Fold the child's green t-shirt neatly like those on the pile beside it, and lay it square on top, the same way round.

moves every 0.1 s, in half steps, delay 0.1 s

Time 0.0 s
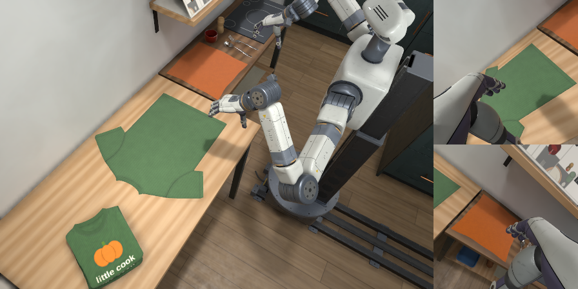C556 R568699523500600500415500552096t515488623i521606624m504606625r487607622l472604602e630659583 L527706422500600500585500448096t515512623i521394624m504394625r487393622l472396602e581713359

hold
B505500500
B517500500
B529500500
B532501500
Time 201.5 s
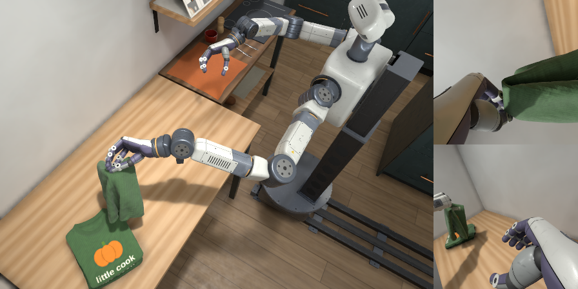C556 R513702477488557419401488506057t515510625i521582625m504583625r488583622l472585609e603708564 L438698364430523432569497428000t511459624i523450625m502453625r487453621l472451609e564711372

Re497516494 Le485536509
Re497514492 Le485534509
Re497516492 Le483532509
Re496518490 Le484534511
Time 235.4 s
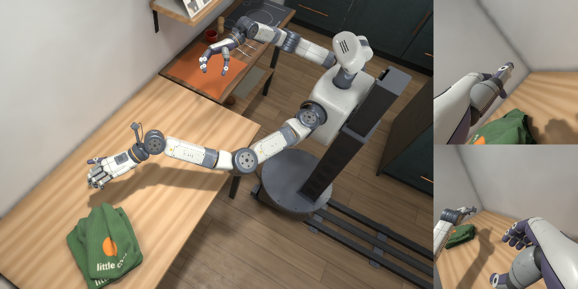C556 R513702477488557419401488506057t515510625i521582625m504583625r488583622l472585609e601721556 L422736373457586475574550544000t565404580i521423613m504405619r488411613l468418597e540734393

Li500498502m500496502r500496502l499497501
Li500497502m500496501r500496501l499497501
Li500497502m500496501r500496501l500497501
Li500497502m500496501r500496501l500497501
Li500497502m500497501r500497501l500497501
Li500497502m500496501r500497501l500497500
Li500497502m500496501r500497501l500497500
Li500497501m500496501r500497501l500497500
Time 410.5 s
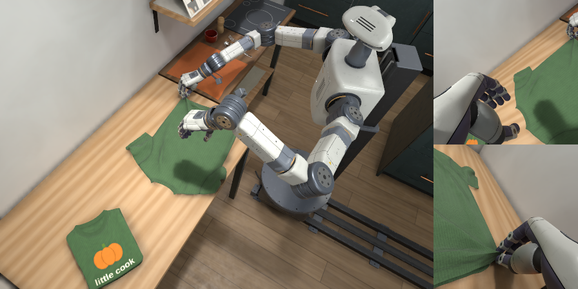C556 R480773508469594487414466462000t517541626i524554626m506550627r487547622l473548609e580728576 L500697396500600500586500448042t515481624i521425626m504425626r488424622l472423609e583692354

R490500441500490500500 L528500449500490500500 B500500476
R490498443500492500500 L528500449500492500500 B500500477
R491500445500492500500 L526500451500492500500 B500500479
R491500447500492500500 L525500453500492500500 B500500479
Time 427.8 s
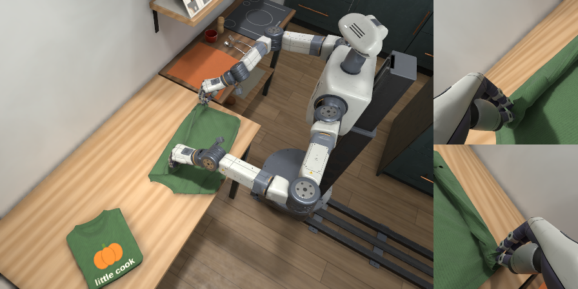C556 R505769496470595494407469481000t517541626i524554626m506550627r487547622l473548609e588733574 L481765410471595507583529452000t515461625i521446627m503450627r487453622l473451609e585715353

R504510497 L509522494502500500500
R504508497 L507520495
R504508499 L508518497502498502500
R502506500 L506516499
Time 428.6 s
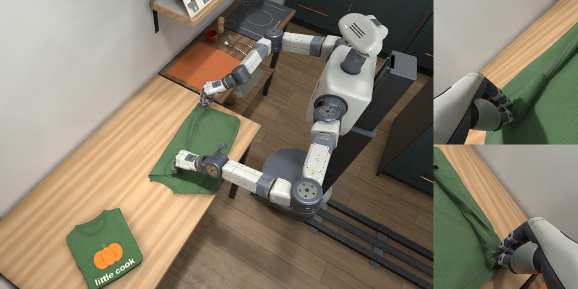C556 R506771495470595494407469482000t517541626i524554626m506550627r487547622l473548609e588734574 L483771409470595509583531454000t515461625i521446627m503450627r487453622l473451609e587715352

hold
R500502500 L504502499
R502504500 L506506497
R502506498 L508508497
R502504498 L506508497
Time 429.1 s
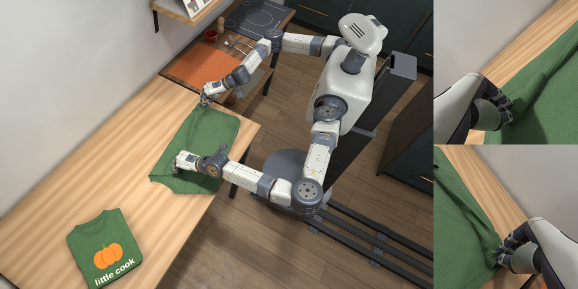C556 R506772495470595494407469482000t517541626i524554626m506550627r487547622l473548609e589734574 L484772408470595509583531454000t515460625i521446627m503450627r487453622l473451609e587715352

L504504497
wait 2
L500500500
hold
R502500500t501529486i496485493m499492495r500502500l499503500 L502500500t501485495i500509497m501504497r500498500l499498500
R504500499t499511495i497498498m498505499r499510501l497510501 L504500497t500498498i500498499m501493499r500493500l498491501
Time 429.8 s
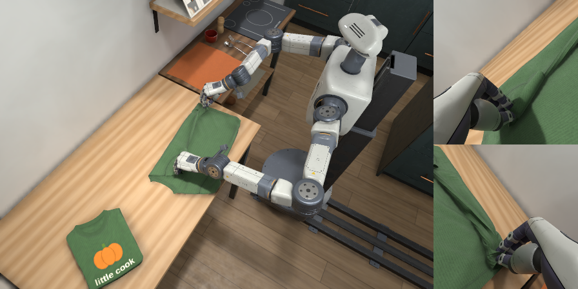C556 R507772495470595494407469482000t517541626i524554626m506550627r487547622l473548609e589735573 L485772408470595509583531454000t515460625i521446627m503450627r488453622l473451609e588715351

R506500499t498487499i499513499m499515499r499520500l498521501 L506500497t500513499i500487500m501482499r499475502l498479501
R508502497t499482500i499515500m500519501r499521500l500521500 L508500497t500519499i499484499m501480499r500481500l500482500
R508502497t499476500i499516499m500515499r501515500 L508500497t500519499i499485499r500483500l501488499
R506500497t500487500i499509500m500510500r501509499l501508499 L506500497t500510500i500492499m500493500r501493499l501492499
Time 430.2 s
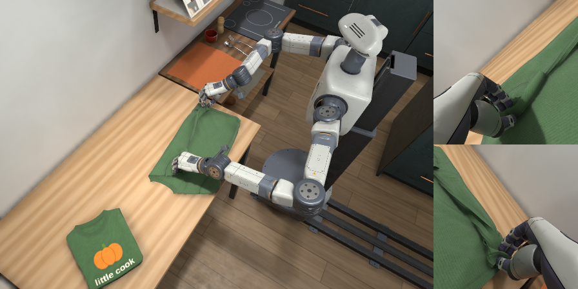C556 R508772494470595494407469482022t515529625i521567626m504566626r486567622l471570610e589735574 L486772407470595509583531454026t515474624i521433626m504432626r487432622l471432610e589714351

R506500497t500495499m500504499r501504499l501504500 L506500497t500503500
R508500497l501502500 L506500497m500499500l501496500
R508500497t500501500 L506500497
R506500497 L506500497
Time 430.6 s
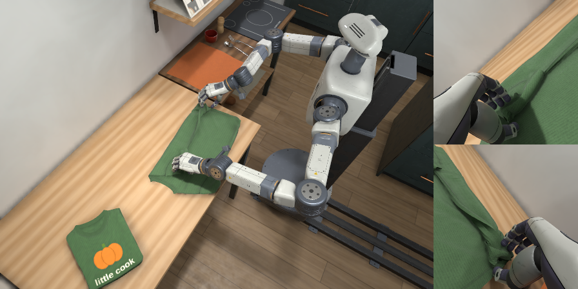C556 R509772494470595494407469482037t515521624i521573626m504572625r487573621l472575609e589735574 L487772407470595509583531454037t515480624i521428625m504428626r488427622l472425609e590714351

R504500497 L506500497
hold
R502500500
hold
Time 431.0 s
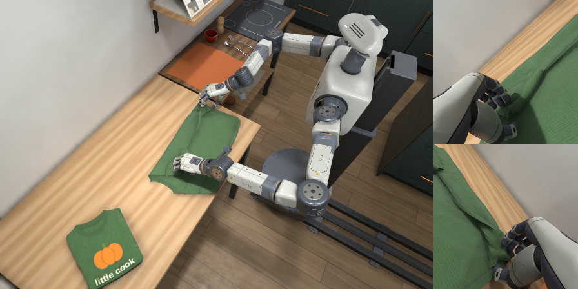C556 R510772493470595494407469482036t515521624i521573626m504572625r487573621l472575609e589735574 L488772406470595509583531454037t515479624i521428625m504428626r488427622l473425609e591714350

hold
hold
R506496497500502498500 L510494496500500498500
R513492494 L521488490499502496500
R519488491501500496500 L526480487499502496500
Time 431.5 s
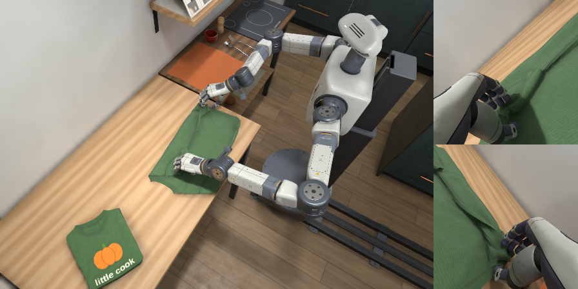C556 R511772493471595494406470483036t515521624i521573626m504572625r487573621l472575609e589735574 L489772406471595509583530454037t515479624i521428625m504428626r488427622l473425609e592714350

R521486490501500496500 L526476487497500494500
R518482489501500494500 L525470490497500494500
R516478489501500494500 L523462490499502494500
R515470491501500494500 L521452490499502494500
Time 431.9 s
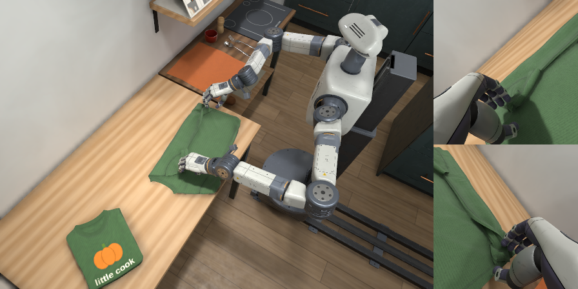C556 R515768491474597495405474483036t515521624i521573626m504572625r487573621l472575609e588732573 L495765403474596508584526452037t515479624i521428625m504428626r488427622l473425609e598711348

R515466493503502493500 L517448493499502492500
R511460494503502491500 L513440494497500492500e510506496
R505460495501500492500 L509438494497500492500
R500456498501500492500 L507434493499502492500
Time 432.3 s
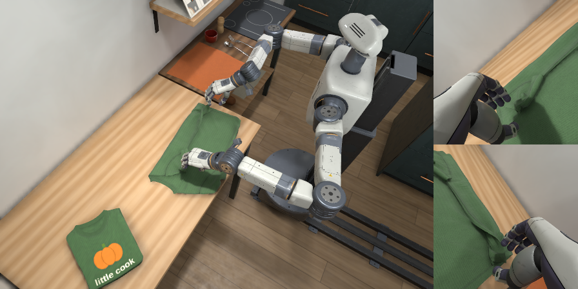C556 R518760490479598496404479483036t515521624i521573626m504572625r487573621l472575609e586726572 L498753402479598506585521452037t515479624i521428625m504428626r488427622l473425609e601711347

R498456500501500492500e492476491 L507434495498502490500
R494454501503502491500 L505430495496502490500
R490456502503502491500 L505432495496502490500
R487456504501502492500 L503434491497502492500
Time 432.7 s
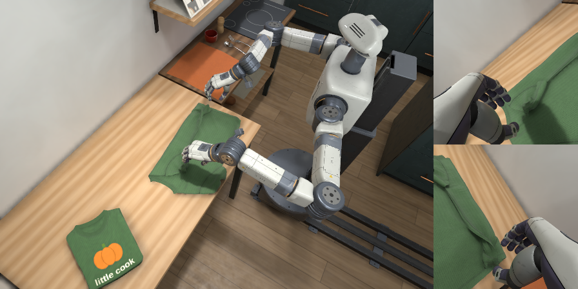C556 R517751490485599498402485484036t515521624i521573626m504572625r487573621l472575609e584720569 L500739400486599504585514450037t515479624i521428625m504428626r488427622l473425609e598712348

R485460505501500492500 L501436492499500492500
R483462505501500492500 L499436494499500492500
R481464505501500492500 L499440494497502492500
R479466508503502491500 L499442494497502492500
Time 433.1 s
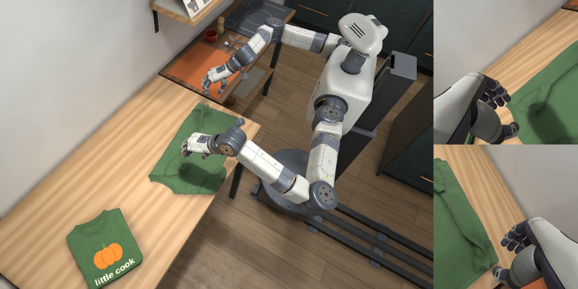C556 R514744491491600498402490484036t515521624i521573626m504572625r487573621l472575609e583716568 L500728399491600503586510449037t515479624i521428625m504428626r488427622l473425609e593712349

R481466507503502493500 L499444496497500492500
R481468505501500494500 L499448496499500492500
R481472505501500494500 L499452494499502492500
R481476505 L499456494497502494500
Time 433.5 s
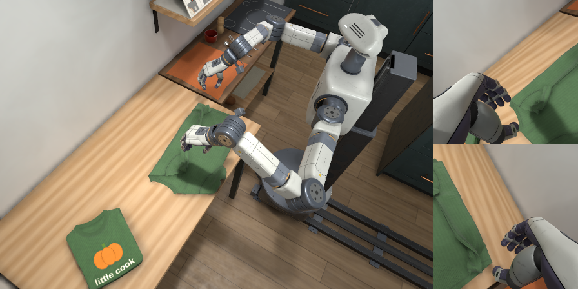C556 R510737492497600499401497484036t515521624i521573626m504572625r487573621l472575609e582710563 L500715397497600502586504448037t515479624i521428625m504428626r488427622l473425609e583712354

R485478505501502496500 L497460494497500496500
R485478507501502496500 L497466496497500496500
R488482504 L500470498499500496500
R492490501500500498500 L500482498
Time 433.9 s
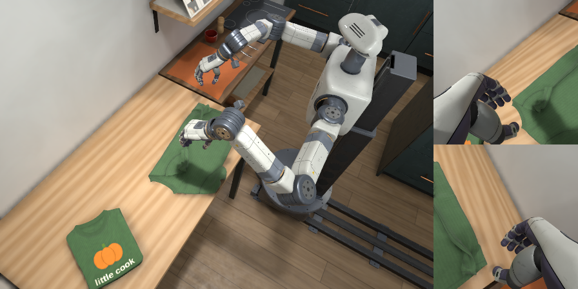C556 R507732493499600500401499485036t515521624i521573626m504572625r487573621l472575609e581707560 L500708397499600500585501448037t515479624i521428625m504428626r488427622l473425609e577711357

L500494498500500498500
hold
hold
hold
R513502496500502500500t500499500m500501500 L508512497500498500500t500501500i500498500m500498500r500499500l500499500
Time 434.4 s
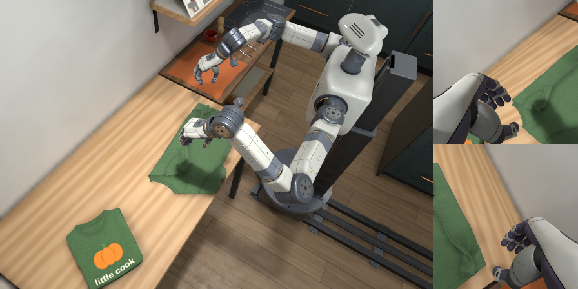C556 R506732493500600500401500485036t515521624i521573626m504572625r487573621l472575609e581706560 L500707396500600500585500448037t515479624i521428625m504428626r488427622l473425609e576711357

R528504487500504500500 L515526491500496500500
R543506481500504500500 L522536486500494500500i500499500
R549506478500506500500e501508506 L525540482500494500500
R553508477500508500500 L527546481500494500500
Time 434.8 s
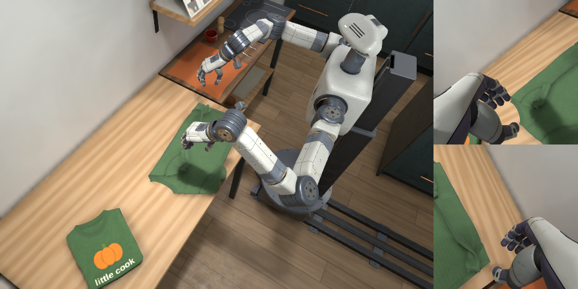C556 R511733491500600500401500487037t515521624i521573626m504573625r487573621l472575609e581706561 L503711395500600500587500450039t515480624i521426625m504426626r488426622l473424609e582712354

R557512476500508500500 L527552481500492500500
R560516474502508500500 L529556481500492500500
R562518473502508498500 L529560481500490500500e565500479
R562524471500508498500 L529564481500490500500e564502483
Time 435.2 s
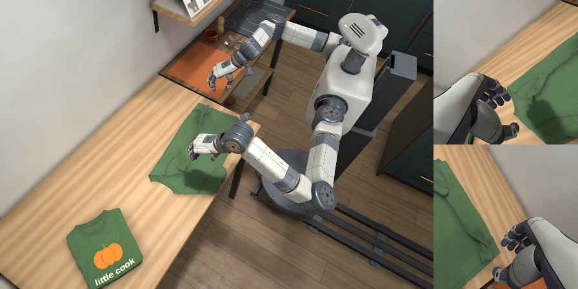C556 R523735486499600500400499493037t515520624i521573626m504573625r487573621l472575609e581708562 L508722391500600500589500455039t515480624i521426625m504426626r488426622l473424609e595711349

R560530474500510500500 L526564484500490502500
R557536474500510500500 L524568486500490500500
R553538477500508498500 L520566487500492500500
R549544478500508498500e495502485 L518566489500492500500
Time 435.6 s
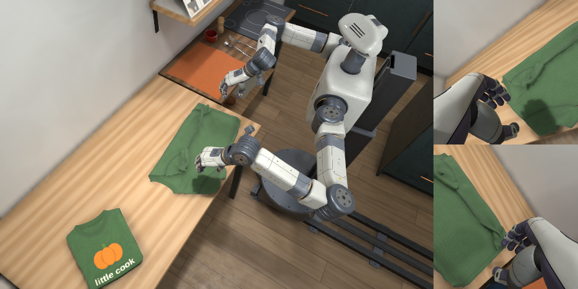C556 R537742480499600500400499501037t515520624i521573626m504573625r487573621l472575609e581710560 L514737387500600500593500462039t515480624i521426625m504426626r488426622l473424609e610711346

R543544481500508500500e498478490 L515560491500492500500
R537542482500508500500e500462486 L513556492500492500500
R534540484502506500500e500466486 L511550492500492500500
R528536487502506498500e499472484 L509544492500494500500
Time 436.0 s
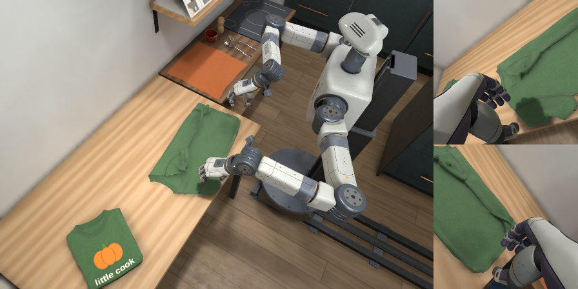C556 R545750476499600500400499506037t515520624i521573626m504573625r487573621l472575609e580706558 L517748386500600500594500466039t515480624i521426625m504426626r488426622l473424609e615710345

R523528490500504498500 L508536497500496500500
R513516496 L506522499
R506506497 L502508500
hold
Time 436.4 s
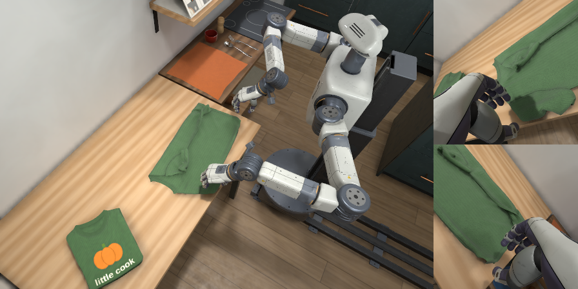C556 R550756474500600500400500509037t515520624i521573626m504573625r487573621l472575609e580703556 L519756384500600500595500470039t515480624i521426625m504426626r488426622l473424609e617709345

hold
R500508498500502500500t500503500i500498500r500498500l500498500 L498508500t500497500i500501500m500501500r500502500l500502500
R498518498500504500500t500508499i500496499m500498500 L498516500t500493499i500504499m500503499
R497526496500504500500t500503500i500498500m500499500l500499500 L500524502t500498500i500501500m500501500
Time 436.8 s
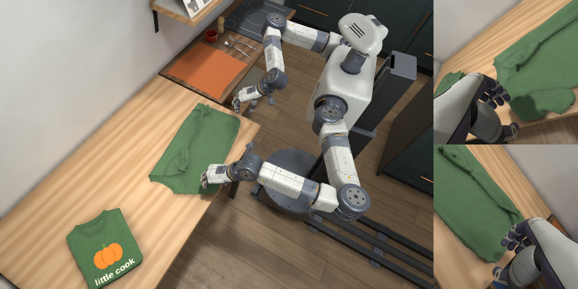C556 R550757474500600500400500509035t515522624i521572626m504573625r488572621l472574609e580704555 L519757384500600500595500470037t515479624i521427625m504426626r488427622l473425609e617709345

R497530494500506500500t500506499i500496499m500497500 L500528502t500495499i500503499m500502499
R497532494500506500500t500497500i500501500m500499500 L500532502t500503501i500500501m500500501
R497536494500506502500e494538491 L498534500502498500500m500501500
R497538492500506500500t500496501e492550489 L498536502e496502501
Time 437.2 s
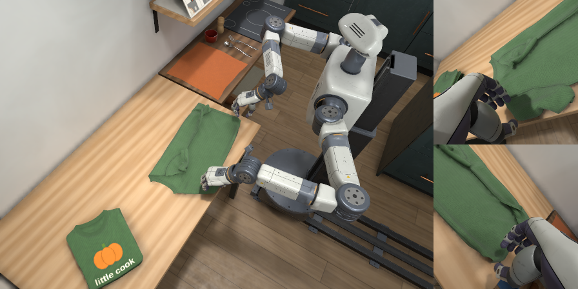C556 R549762473500600500401500513028t515527624i521569625m504571625r488571621l472573609e579707553 L518762385500600500595500470032t515475624i521429625m504428625r488428622l473426609e617709345

R497538492500506500500e498542486 L498536502e500508498
R497534494500506500500e498532488 L500534502e496508501
R497530494500506502500e498536490 L500530500e498500498
R497526496500504500500e500542488 L500526500
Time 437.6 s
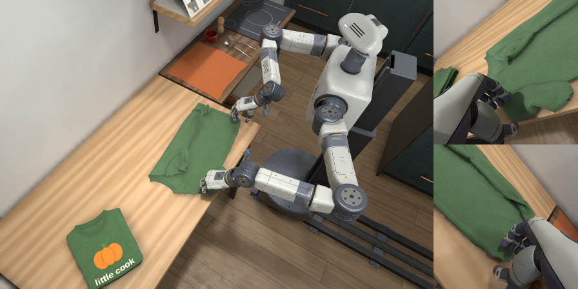C556 R548771471500600500402500518033t515523625i521571625m504571625r488571621l472574609e578718550 L518770385500600500596500470035t515478625i521428626m504428625r488428622l473426609e616710345

R499520496500504500500e501534492 L498518502
R500514498e501524494 L500514502
Re500506500
Le500494500
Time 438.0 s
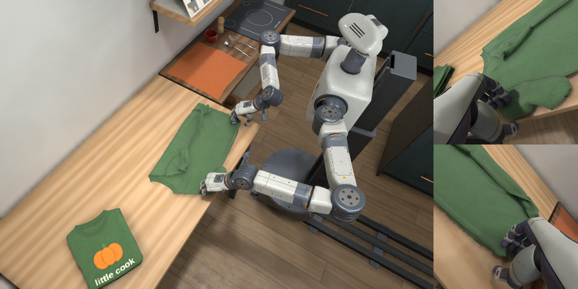C556 R548774471500600500402500520033t515523625i521571625m504571625r488571621l472574609e578722549 L518774385500600500596500471035t515478625i521428626m504428625r488428622l473426609e615710345

hold
hold
R500502500
hold
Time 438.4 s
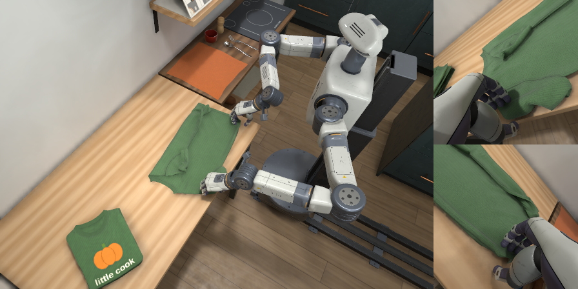C556 R548774471500600500402500520033t515523625i521571625m504571625r488571621l472574609e578722549 L518773385500600500596500471035t515478625i521428626m504428625r488428622l473426609e615709345

hold
R500504500 L500504500
R500508500 L500508500
R500512500 L500512500
R500510500 L500512500
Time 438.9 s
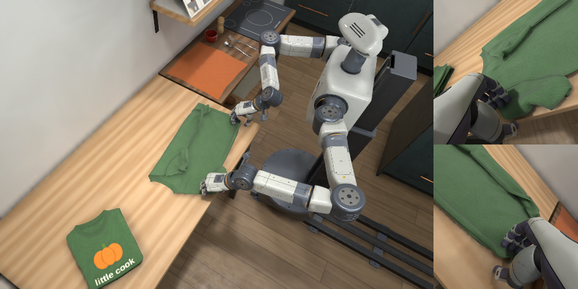C556 R548775471500600500402500520033t515523625i521571625m504571625r488571621l472574609e578722549 L518775385500600500596500471035t515478625i521428626m504428625r488428622l473426609e615709345

R500508500 L500510498
R500508500 L500506498
L500506500
Rm500501501 L500506500
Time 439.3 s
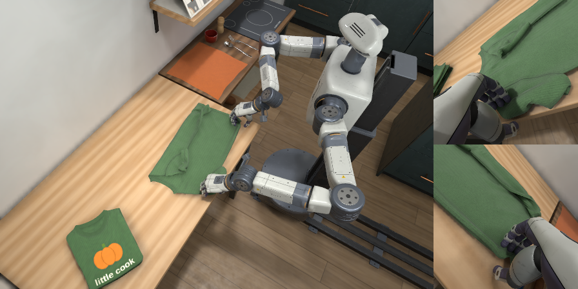C556 R548776471499600500402499520033t515523625i521571625m504570624r488571621l472574609e578723549 L518776385500600500596500471035t515478625i521428626m504428625r488428622l473426609e615709345

Ri501501501 L500506500500500500500
Li500499500
L500508500
R500506500 Lm500499501
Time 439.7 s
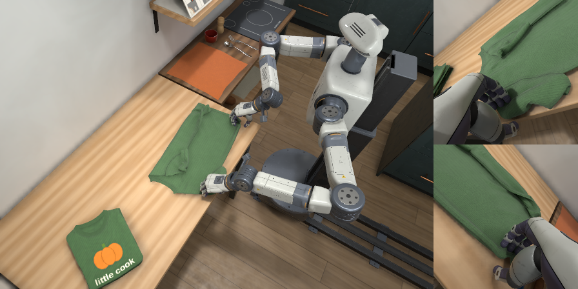C556 R548776471499600500402499520033t515522625i521571626m504570625r488571621l472574609e578723549 L518776385499600500596501471035t515478625i521429625m504429625r488428622l473426609e615709345

Rm500501502 L500506500i500499500
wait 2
Ri500501500m499502501 Li500499500
Lm500498500
Li500498500
hold
Rt500506500i500495500m500495500r500496500l500495500 Lt500494499i500504500m500504500r500506500l500504500
Lt500494500
R500506500t500506500i500494500m500495500r500496500l500495500 Lr500506500l500504500
Rt500505500i500494500m500495500r500496500l500495500 Lt500496500i500504500m500504500r500506500l500505500
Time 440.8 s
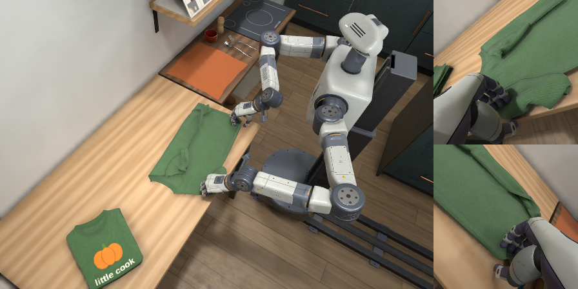C556 R548776471499600500402499520024t515527625i521567626m504566625r488568621l472569609e578723549 L518776386499600500596501470028t515474624i521431625m504431625r488433622l473429609e615709345

Rt500504500i500494500m500495500r500496500l500494500 Lt500496500i500504501m500504501r500506500l500505500
Rt500504500i500494500m500495500r500496500l500494500 Lt500495500m500504501r500506500l500505500
Rt500505500i500494500m500496501r500496500l500494500 Li500505500m500505500r500506500l500505500
Rt500505500i500493500m500496501r500496500l500494500 L502508498t500495500i500508500m500506500r500506500l500505500
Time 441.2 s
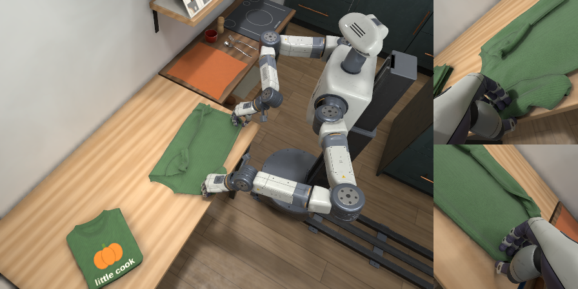C556 R548776471499600500402499520014t515532625i521562626m504561625r488564621l472563609e578723549 L518776386499600501596501470020t515470625i521433626m504435626r488439622l473434609e615709345

Rt500505499i500493499m500495500r500495500l500494500 Lt500495500m500506500r500506500l500506500
Rt500505500i500492499m500494500r500495500l500494500 Lt500495500i500507499m500505500r500506500l500506500
Rt500505500i500493499m500495500r500495500l501494500 Lt500495500i500508499m500506500r500506499l500506500
Ri500494499m500495500r500495500l501494500 Lt500495500i500507500m500506500r500506499l500506500
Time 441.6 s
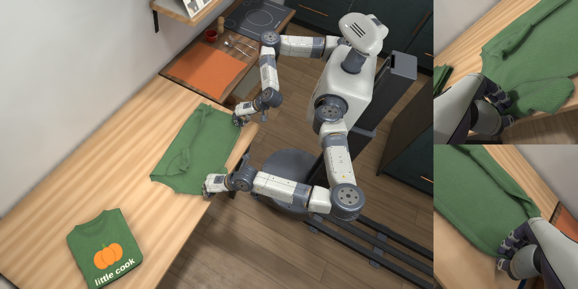C556 R548776471499600500402499520003t515537625i521555626m504555625r488558621l472556610e578723549 L518776386499600501596501470008t515464625i521440626m504442626r488447622l472441610e615709345

Rt500508499i500493498m500495500r500495500l500495500 Lt499494500i500506500m500505500l500506500
Rt500504499i499498499m500494500r500495500 Lt499492500i500508499m500506500l500506500
Rt501516495i499492497m501497498r500494500 L502508498t500491499i500504499m500507499r500501500
Rt502527489i498486494m501494496 Lt500494498i500505499m500502499
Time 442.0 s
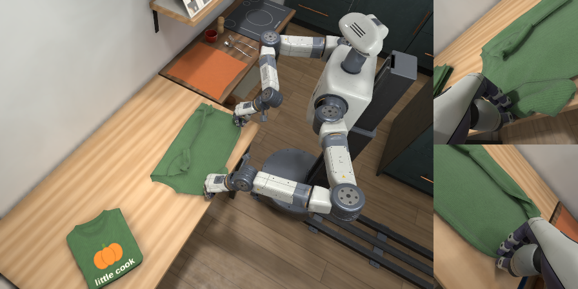C556 R548776471499600500402499520001t515536626i522553626m504552626r487552622l472549610e578723549 L518776385499600501596501470001t515462626i521445627m504447626r488452621l472449610e615709345

Rt503536484i498481492m501492495 Lt501480494i499512496m500507497
R500506500t503535484 L502506498t503469488i498518493m501509496
Ri498481492 Lt504461483i497522491m501512495
L500506500
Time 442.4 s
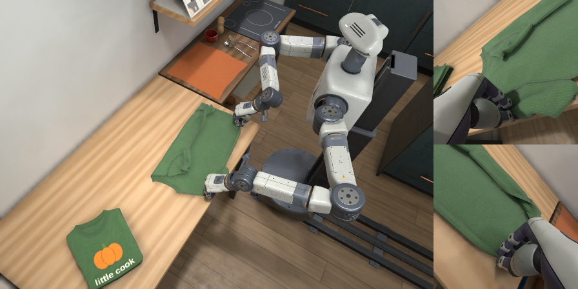C556 R548776471499600500402499520000t515538625i521553626m504553625r487548622l472549610e578723549 L518776385499600500596501470000t515461626i523448626m503449626r488453621l472451610e615709345

L500508500m501511495
hold
Lt505462483i497522490
L500506498
R500506500
hold
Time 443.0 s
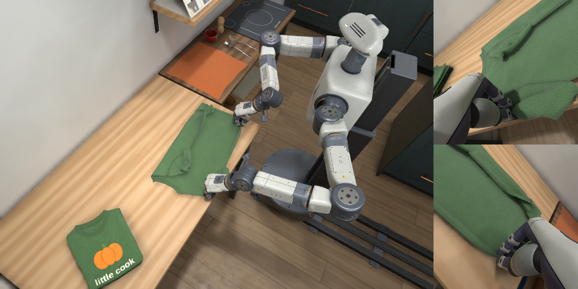C556 R548776471499600500402499520000t515538626i521552626m504553625r487548622l472549610e578723549 L518776386499600500596501470000t514459626i522447627m502450626r488453621l472451610e615709345

hold
L500508498
hold
L500506498
hold
hold
R500508500
L500508498
R500506500
L500506498
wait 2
R500502500 L500500498
R498500500500500498500 L498494498500500498500
R496496503499500496500 L494488501499500496500
R496492503499500496500 L492484503
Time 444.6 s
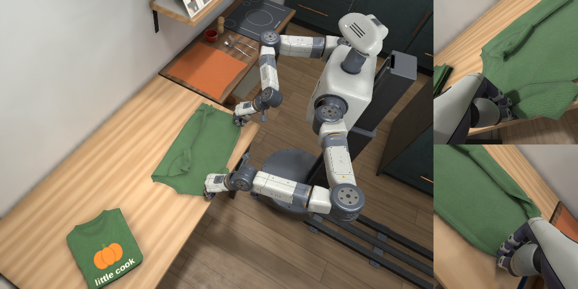C556 R548776471500600500402500520000t515538625i521552626m504553626r487548622l472549610e578722549 L518775385500600500596500470000t514459626i522447627m502450626r488453621l472451610e615709345

R494490503499500496500 L493482505497500496500
R494488503499500494500 L491480506497500494500
R492488503499502492500 L487480506497502492500
R490488504497502492500i498480491 L483478507499502492500
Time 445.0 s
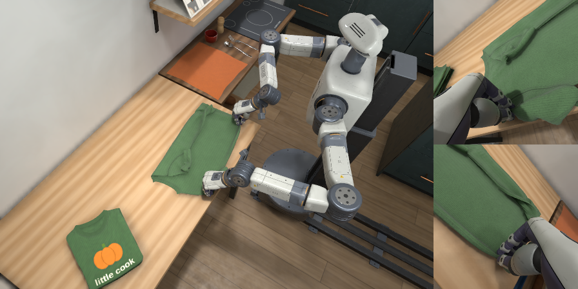C556 R547773472505600499402505520000t515541625i521553626m504552625r487547622l472549610e578721550 L516771386504600498595495470000t514459626i522447627m502450626r488453621l472451610e611710346

R487488504496502490500 L481478507496500490500
R487486504498500488500 L478478512496500488500
R485488505498500486500 L474480513496502487500
R483490507495502485500 L472482513495502485500
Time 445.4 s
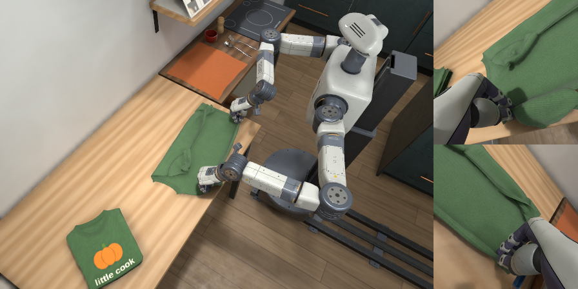C556 R544771472513599497403513521000t515541625i522553626m504552625r487547622l472549610e578720551 L512766388512599496594487469000t514459626i522447627m502450626r488453621l472451610e603711347

R481492509495502485500 L468484513493502483500
R481492509497502482500e500488502 L466486516493502483500
R479494508497502480500e498476498 L464490518493502483500e431514524
R477494508495502481500e497480494 L464494518493502483500
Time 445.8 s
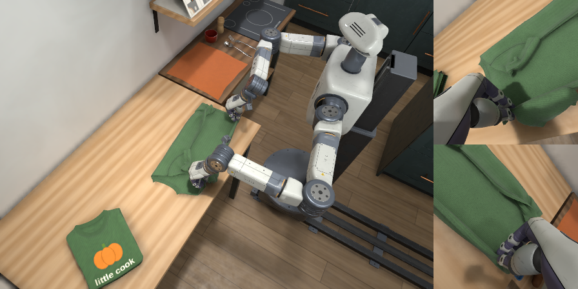C556 R541769474524597494405524522000t515541625i522553626m504552625r487547622l472549610e578720551 L506763391523597492592476469000t514459626i522447627m502450626r488453621l472451610e593712350

R479498508495502481500e500500498 L464498516493502481500
R479496508495502481500 L462498516493502481500
R479502510497502480500 L464502518493502481500
R479504510497502482500e498496490 L466504518495502483500
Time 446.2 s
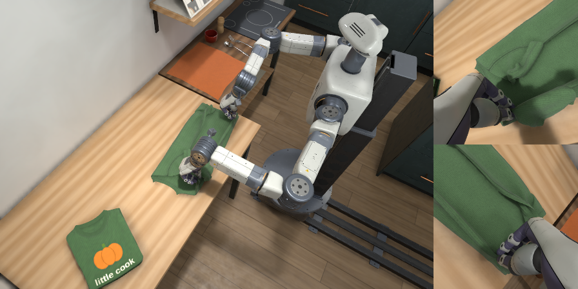C556 R537768476539592490411540522000t515541625i522553626m504552625r487547622l472549610e578718550 L499763395537592486587461470000t514459626i522447627m502450626r488453621l472451610e575716358

R481504507495502485500e496488488 L468508515495502483500
R483504507495502485500e499488492 L472512513493502485500
R485506507496502487500 L474514513494502487500
R487506506498502488500 L476514512496502488500
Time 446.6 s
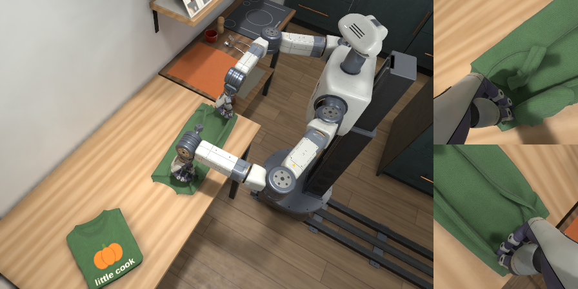C556 R534769477548587487416549522000t515542625i522553626m504552625r487547622l472549610e578717548 L493764397546587483582451470000t514459626i522447627m502450626r488453621l472451610e566718364

R488508504498500490500 L481516509496502488500
R488508504498500490500 L483516509496502490500
R492508503499500492500 L487516506497500492500
R494508503499502494500 L489516506497500494500
